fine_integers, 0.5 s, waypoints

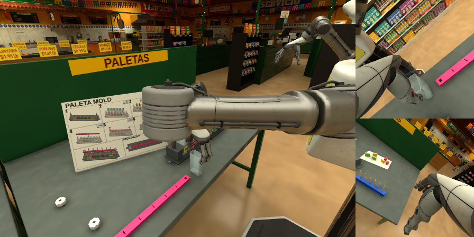R 371 -564 1152, 0 0 -100, 100 0 0, 104, tips 9 -10 133, 25 112 135, 7 113 135, -11 113 131. L 442 277 886, 0 0 -100, 99 -10 0, 51, tips 13 -15 134, 26 -82 136, 7 -82 136, -11 -44 71. Base. Camera 122 742 1328, 60 -67 -44, -75 -67 -1
37090,-56392,115228,-22190,-22192,-2,10370,876,-997,13307,2490,11224,13492,653,11268,13534,-1139,11308,13135,44162,27708,88570,23317,21023,-51,5096,1276,-1512,13404,2554,-8235,13570,713,-8219,13602,-1086,-4360,7133,0,0,0

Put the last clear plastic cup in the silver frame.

37103,-56398,115215,-22181,-22184,4,10370,877,-993,13308,2491,11222,13493,655,11266,13535,-1140,11305,13136,44198,27663,89802,23324,21024,-51,3458,1368,-2819,13312,2512,-7756,13478,663,-7572,13424,-1086,-4360,6833,-11,14,0
